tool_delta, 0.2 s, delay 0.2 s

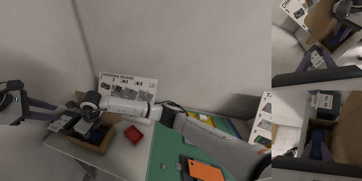R -241 459 265, -33 94 9, 30 1 95, 36. L -385 334 293, 17 85 50, 61 31 -73, 52. Base. Head -18 35. Camera 1382, 0 57 82, 100 0 0

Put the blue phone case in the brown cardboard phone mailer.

R492502542500500500504 L500500500 B500500500 E500500
